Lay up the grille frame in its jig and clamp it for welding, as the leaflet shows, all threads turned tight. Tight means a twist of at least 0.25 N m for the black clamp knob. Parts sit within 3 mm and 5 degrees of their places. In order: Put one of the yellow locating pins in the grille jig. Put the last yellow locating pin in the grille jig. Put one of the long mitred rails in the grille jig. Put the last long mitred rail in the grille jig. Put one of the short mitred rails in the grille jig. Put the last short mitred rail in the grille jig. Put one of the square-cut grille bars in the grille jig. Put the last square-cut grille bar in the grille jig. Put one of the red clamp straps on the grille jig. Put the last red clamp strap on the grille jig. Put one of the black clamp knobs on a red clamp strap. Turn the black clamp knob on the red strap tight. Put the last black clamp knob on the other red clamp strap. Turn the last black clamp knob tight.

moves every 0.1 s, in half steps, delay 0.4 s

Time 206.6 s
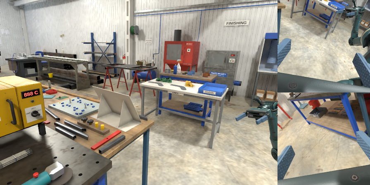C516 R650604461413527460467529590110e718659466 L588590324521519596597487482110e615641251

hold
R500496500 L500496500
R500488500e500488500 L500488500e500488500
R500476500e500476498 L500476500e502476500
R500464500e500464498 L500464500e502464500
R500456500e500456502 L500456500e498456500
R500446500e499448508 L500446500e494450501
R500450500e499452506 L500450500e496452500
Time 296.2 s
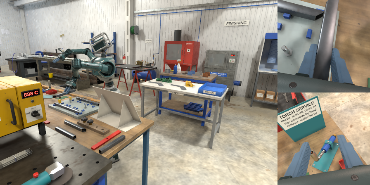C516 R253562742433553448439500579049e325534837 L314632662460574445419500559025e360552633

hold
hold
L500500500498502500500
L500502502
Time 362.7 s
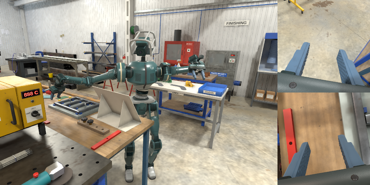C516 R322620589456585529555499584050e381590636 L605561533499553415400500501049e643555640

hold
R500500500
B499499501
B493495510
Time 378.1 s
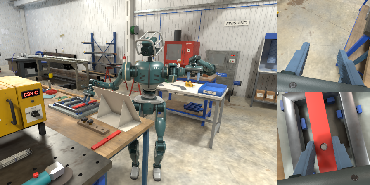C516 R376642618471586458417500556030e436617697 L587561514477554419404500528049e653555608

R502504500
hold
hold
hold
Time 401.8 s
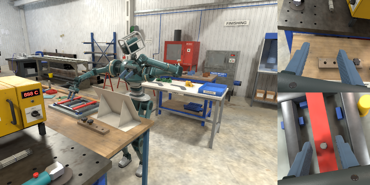C516 R328644652471585457417500556042e371587744 L472561530440553441430500572049e576555579

R550464447511474495500e491590435
R555480442511470495503e491584421
R566488429515464496500e487560402
R580494416519458496504e485544384
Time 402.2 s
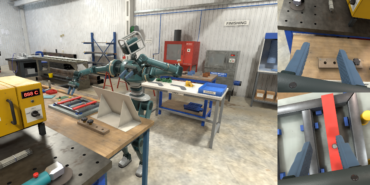C516 R332628647476587457413500549046e369581743 L472561530440553441430500572049e576555579

R582498410519456496500e489532378
R578500416518456498500e495518381
R564500433514464500500e502512406
R543500452508476499500
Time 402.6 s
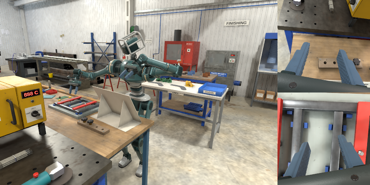C516 R346624633490592462403500526053e367597726 L472561530440553441430500572049e576555579

R523500476504488498500
hold
hold
hold
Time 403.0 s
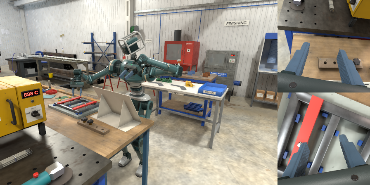C516 R361624616501596472400500497054e365602702 L472561530440554441430500572049e576555579

B500500501
B506496509
B517489525
B528482543
B536477555
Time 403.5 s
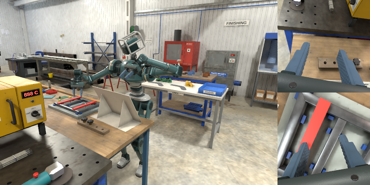C516 R363624615502596473400501494054e366602697 L472561530440553441430500572049e576555579

B539475559
B537477555
B529482544
B517489527
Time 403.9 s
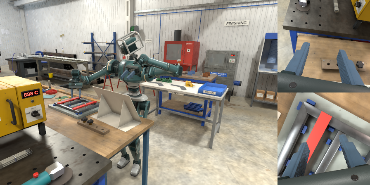C516 R361624603504596473401500487054e358602686 L476561527444553437425500567049e576555582

hold
hold
hold
hold
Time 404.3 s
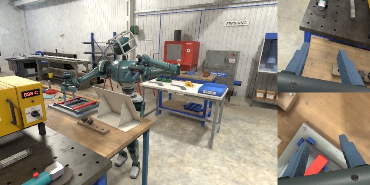C516 R359624573509596475405501470054e342602653 L485561517456554428415500553049e574555590

hold
hold
hold
R524504485504490502503
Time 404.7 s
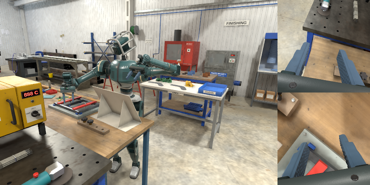C516 R360624573509596474405501470054e342602654 L486561518456553428415500552049e574555590

R550508469508478503506
R576512452513466506500e529482423
R591516442515460510504e536468407
R600516434515456512500e549464399
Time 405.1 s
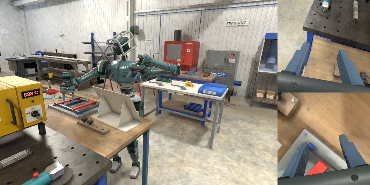C516 R360624573509596475405500469054e342602654 L486561518456553428415500552049e574555590

R600516434515454512503e561460400
R596514434513456513500
R589514437511460513500
R572512452509468511500
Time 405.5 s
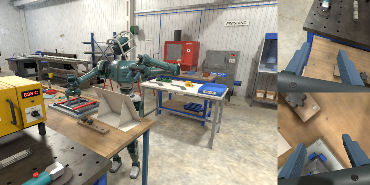C516 R377627562509599487416500445064e348599638 L486561518456553428415500552049e574555590

R550506467505476507500
R524504485
R507502495
hold
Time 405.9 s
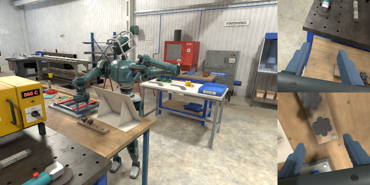C516 R397631548502600499438500422067e364591618 L486561518456553428415500552049e574554590

R500500500500500500500
R498502502
R489516507
R478534514
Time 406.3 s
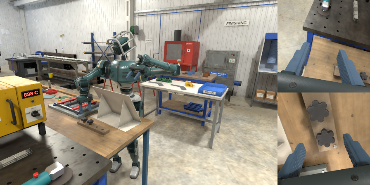C516 R402631545500600500444500417067e371589612 L486561518456553428415500552049e574555590

R478554514
R483562510498498500500
R491554505
R498538502500500500500
R500528500
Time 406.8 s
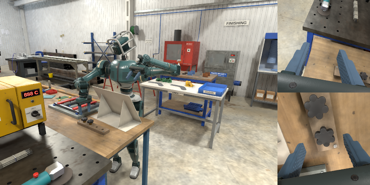C516 R399636547500600500444500417067e369591614 L486561518456553428415500552049e574555590

R500522500
hold
R500502500
hold
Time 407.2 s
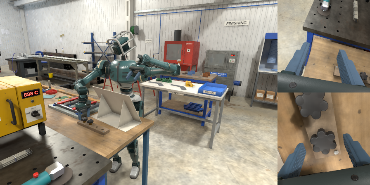C516 R397647548500600500445500417067e368596617 L486561518456553428415500552049e574555590

hold
R500500498500500500460
R500500498500500500460
R500500500500500500460
R500500500500500500460
R500500500500500500460
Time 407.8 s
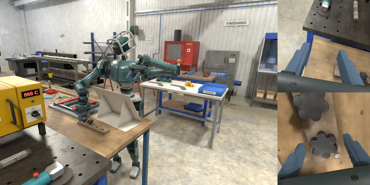C516 R397649548500600500445500417067e368597617 L486561518456553428415500552049e574555590

R500500500500500500490
R500500500500500500490
R500500500500500500490
hold
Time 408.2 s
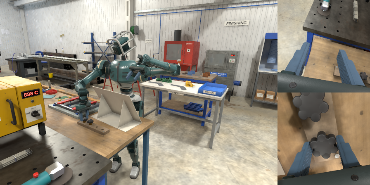C516 R397649548500600500445500417043e368597617 L486561518456553428415500552049e574555590

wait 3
R500472500
R498442504500498500500
R484416516500486500500
R470406535500472500500
R450422555502454500500e433462539
R436448571502438502500e419458558
R427470581502430502500e416458573
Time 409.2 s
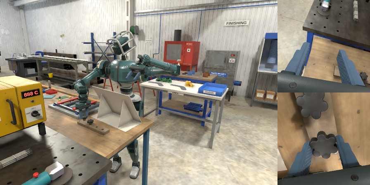C516 R397643548500600500445500416042e367594617 L486561518456553428415500552049e574555590

R427482582502430500500
R427488581502430500500
R427490581502430500500
R429490581502430500500
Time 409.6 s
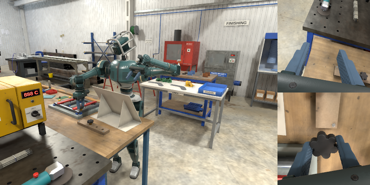C516 R387627558500600499474499403042e354586624 L486561518456554428415500552049e574555590

R431490581502430502500
R437490584502430502500
R446490589502430502500
R469490597502432500500
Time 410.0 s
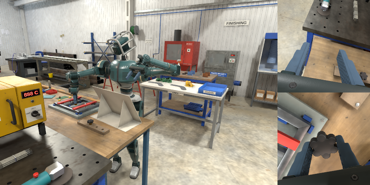C516 R371623576500600499526499404042e339581643 L486561518456553428415500552049e574555590

R499492600502438500500
R545498587502458502500
R583508567502480500500
R595534549
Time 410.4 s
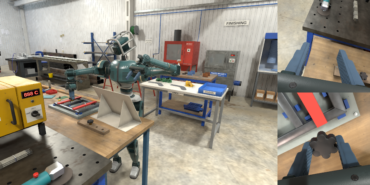C516 R358621594500600499571500430042e332578664 L486561518456553428415500552049e574555590

R582556537
R552562522
R523552509500500500500
R508530501
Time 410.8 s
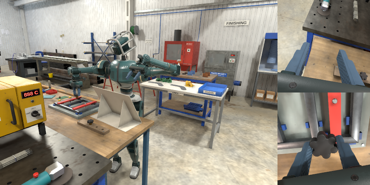C516 R365620613499600499590500456042e330575679 L486561518456553428415500552049e574555590

hold
hold
hold
hold
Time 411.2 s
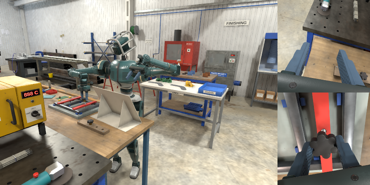C516 R377632618500600500590500456042e331579677 L486561518456554428415500552049e574555590

hold
R500502504500500498500
R499506506502500498500
R499508506
R500510502
R500512500
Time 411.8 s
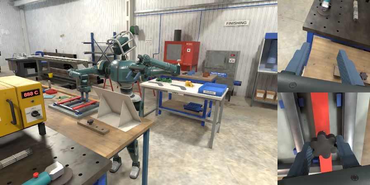C516 R378633618500600500590500456042e331580677 L486561518456553428415500552049e574555590

R500512500
R500512500
R500510500
R500506500
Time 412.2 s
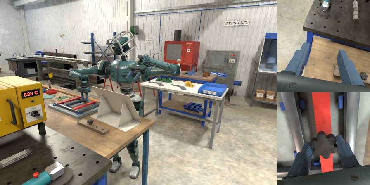C516 R377635619500600501590500456042e331580678 L486561518456553428415500552049e574555590

hold
hold
R500500500500500500500
hold
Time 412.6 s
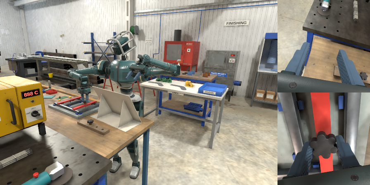C516 R378637619501600501590500456042e331580678 L486561518456553428415500552049e574555590

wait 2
R500502500500548500500
R500506500500598500500
R500506500500616500500
R500506500500618500500
R500506500500620500500
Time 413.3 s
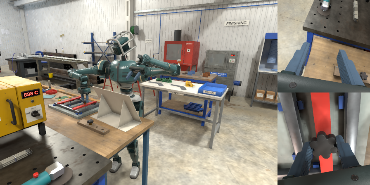C516 R378637619501600501588500453042e331580678 L486561518456553428415500552049e574555590

R500506500500620500500
R500506500500620498500
R498506500500620498500
R498506500500618498500e500498502
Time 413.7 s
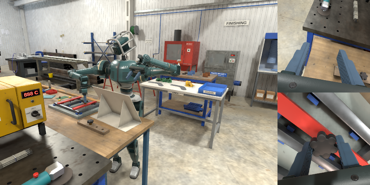C516 R378637619500600501523501403042e331581678 L486561518456553428415500552049e574555590

R498506500500618498500
R498506500500620498500
R498506500500620498500
R498506500498620498500
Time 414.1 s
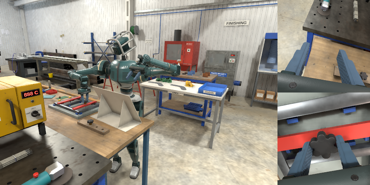C516 R378637619500600501439501421042e331583677 L486561518456553428415500552049e574555590

R498506500498620498500
R498506502498620498500
R498506502498620500500
R500506502498618500500e499498506
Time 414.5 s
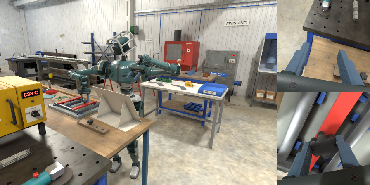C516 R377637619500600501400500496042e331583677 L486561518456553428415500552049e574555590

R500506502498614498500
R500506502498586500500
R500506502498558500500
R500506500498544500500
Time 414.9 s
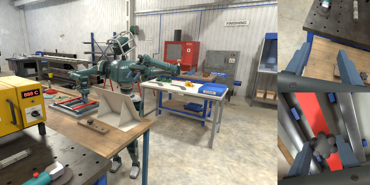C516 R377637619500600501434499575042e331584678 L486561518456553428415500552049e574555590

R500506500498540500500
R500506500498540500500
R500506500498544500500
R500506502498572500500
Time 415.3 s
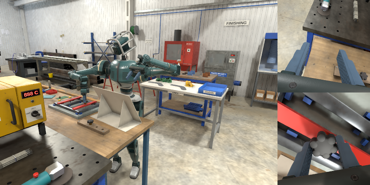C516 R377637619500600502485499599042e332584678 L486561518456553428415500552049e574555590

R500506502498594500500
R500506500498568500500
R500506500
hold
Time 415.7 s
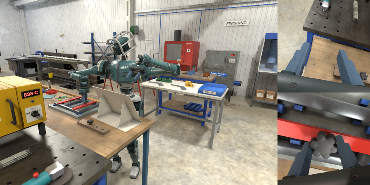C516 R377637619501600502519498598042e332585678 L486561518456553428415500552049e574555590

hold
R500500500500500500500
hold
hold
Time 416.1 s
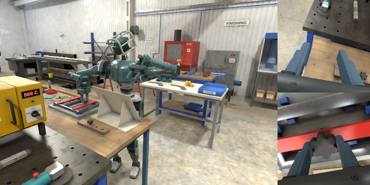C516 R377637619501600502555498584042e332586678 L486561518456553428415500552049e574555590

hold
R500500500500500500516
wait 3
R500502500498482500500
R500504500498438500500
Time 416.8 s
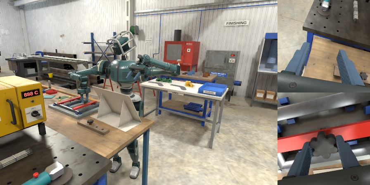C516 R377637619501600502555498584046e332586678 L486561518456553428415500552049e574555590

R500504500500400500500
R500502500500384500500
R500502500500382500500
R498500500500382502500
